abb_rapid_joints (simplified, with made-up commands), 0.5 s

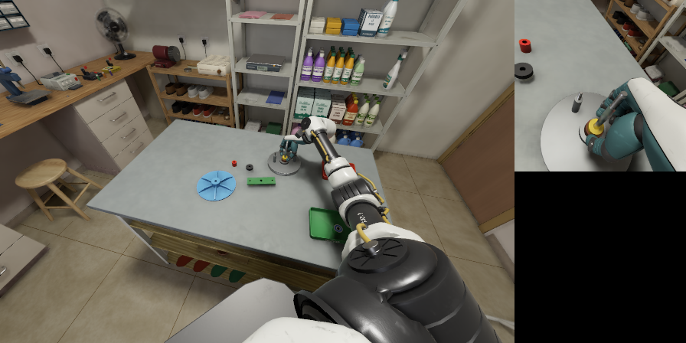R joints 32 45 65 64 -70 -13, 537 -514 891, 0 30 -95, 100 -1 0, 17, tips 15 24 124, 15 69 125, 7 43 74, -10 40 67, -21 39 60. Torso joints 358. Base. Head -33 45. Camera 75 -50 1460, 57 -38 -73, -54 -84 1
MoveAbsJ [32.2,45.3,65.1,64.1,-70.4,-13.4], v10, fine, tool0;
g_MoveTo 17.1;
Set_thumb [15.3,24.3,123.9];
Set_index [15.5,69.4,125.4];
Set_middle [6.5,43.4,74.4];
Set_ring [-10.0,40.1,66.6];
Set_little [-21.5,39.0,60.0];
Set_torso [357.8];
Set_base [0.0,0.0,0.0];
Set_head [-33.0,44.9];

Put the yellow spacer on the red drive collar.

MoveAbsJ [32.1,45.0,64.6,63.9,-69.9,-13.9], v10, fine, tool0;
g_MoveTo 10.8;
Set_thumb [15.3,28.3,123.9];
Set_index [15.5,64.5,125.4];
Set_middle [6.5,43.4,74.5];
Set_ring [-10.0,40.2,66.7];
Set_little [-21.2,39.0,60.1];
Set_base [0.1,0.1,0.0];
